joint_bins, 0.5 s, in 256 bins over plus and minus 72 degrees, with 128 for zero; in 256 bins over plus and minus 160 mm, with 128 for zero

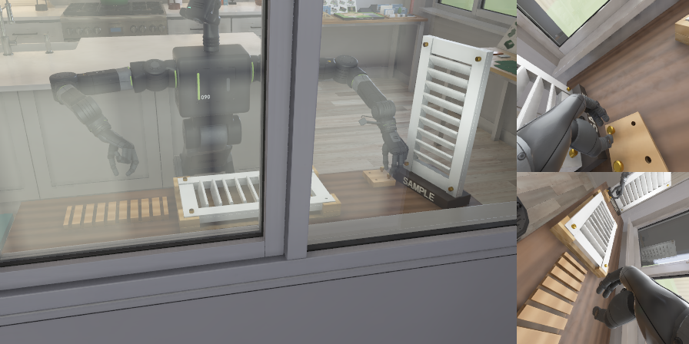R joints 68 86 -63 105 112 -54 -74, 456 -381 942, 41 -10 -91, 23 97 0, 23, tips 15 28 125, 24 65 125, 6 66 126, -10 40 66, -22 39 59. L joints 76 86 -88 83 87 -37 7, 470 578 842, 0 -1 -100, -99 -12 0, 23, tips 15 -27 125, 24 -66 125, 7 -65 125, -10 -40 66, -21 -39 59. Torso joints 255. Base. Camera 1936 -357 1653, -86 25 -45, 27 96 1

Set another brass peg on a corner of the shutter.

128 128 128 128 128 128 128 61 128 128 128 128 128 128 128 128 128 128 128 128 128 128 128 128 128 128 128 127 128 129 63 128 128 128 128 128 128 128 128 128 128 128 128 128 128 128 128 128 128 128
